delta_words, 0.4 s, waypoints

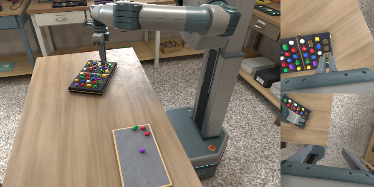R -122 371 1318, 0 100 0, -21 0 98, 128. L -202 582 1074, 0 100 0, 17 0 99, 11. Base. Camera 629, 0 60 80, 100 0 0

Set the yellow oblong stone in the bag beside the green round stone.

R right 1 up 1 near 1 tipaway 0 L right 0 tipaway 0 open 15 B500501500
